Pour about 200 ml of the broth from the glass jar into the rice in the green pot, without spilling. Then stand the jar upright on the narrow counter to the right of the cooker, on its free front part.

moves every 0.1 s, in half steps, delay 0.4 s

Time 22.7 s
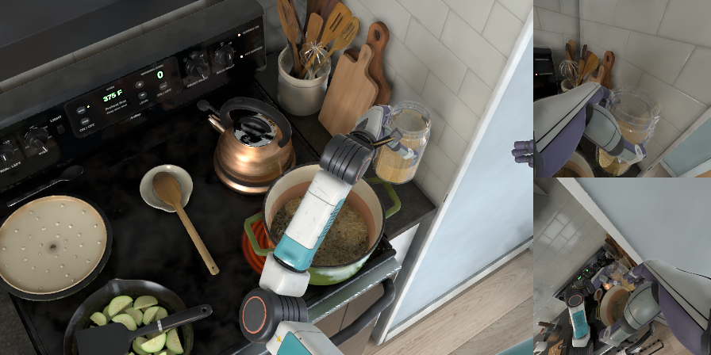C556 R615723409405529486495530595093t515490622i521603619m504605623r487605619l472601598e702770366 L576760454577563513515503401087t520504623i518400620m503404623r488405619l472405602e512784367

L504504501t503453494
hold
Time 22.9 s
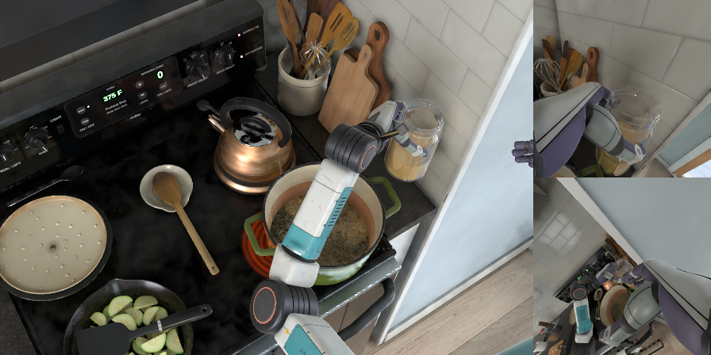C556 R615723409405529486495530595093t515490622i521603619m504605623r487605619l472601598e702770366 L582762456578563505504503400087t520504623i518400620m503404623r488405619l472405602e516784370

hold
hold
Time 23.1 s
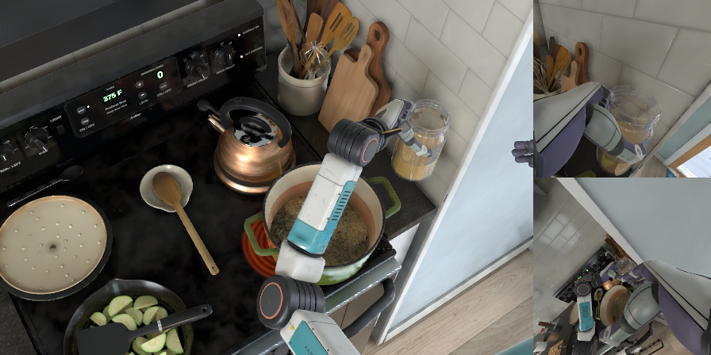C556 R615723409405529486495530595093t515490622i521603619m504605623r487605619l472601598e702770366 L584764457578563502500503400087t520504623i518400620m503404623r488405619l472405602e518784371

hold
L499494497e493496500
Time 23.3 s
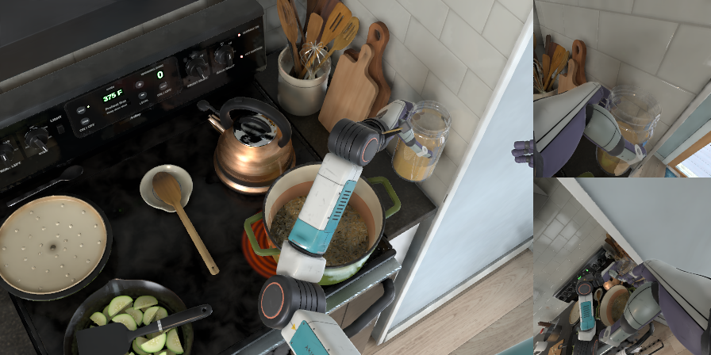C556 R615723409405529486495530595093t515490622i521603619m504605623r487605619l472601598e702770366 L584764457578563501500503400087t519504623i518400620m503404623r488405619l472405602e518784371

Le477480499
L499494497500502500500e463466494
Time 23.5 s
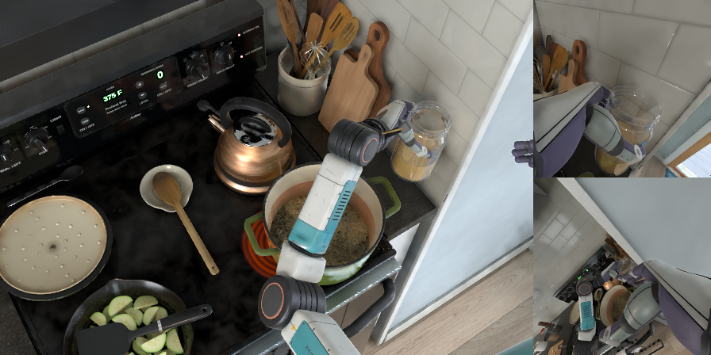C556 R615723409405529486495530595093t515490622i521603619m504605623r487605619l472601598e702770366 L584764457578563502500503400087t519504623i518400620m503404623r488405619l472405602e518784371

Le458460494
Le461458493
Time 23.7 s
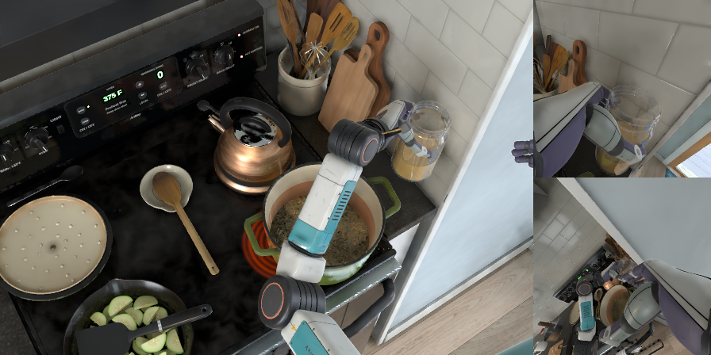C556 R615723409405529486495530595093t515490622i521603619m504605623r487605619l472601598e702770367 L584764457578563502500503400087t519504623i518400620m503404623r488405619l472405602e517784371

Le464458493
Le467454495
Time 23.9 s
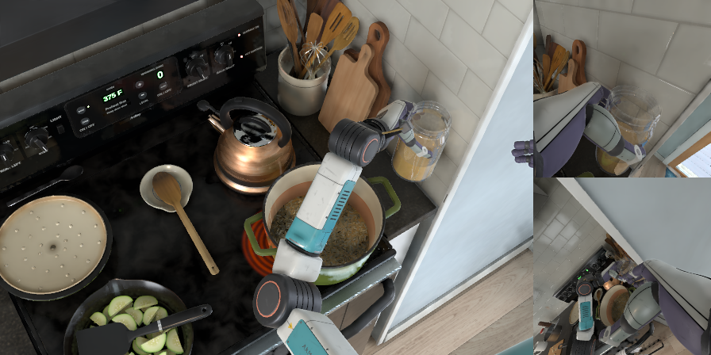C556 R615723409405529486495530595093t515490622i521603619m504605623r487605619l472601598e702770367 L584764457578563501499503400087t519504623i518400620m503404623r488405619l472405602e514780370

Le473462494
hold
